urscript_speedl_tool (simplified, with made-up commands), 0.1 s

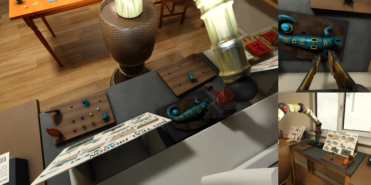R 318 639 251, 10 99 9, 83 -13 54, 26. Camera 694, -1 86 51, 100 2 0

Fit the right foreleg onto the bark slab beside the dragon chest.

speedl(in_tool([0.000, 0.000, 0.000, 0.00, 0.00, 0.00]), a=5)
rq_move(182)
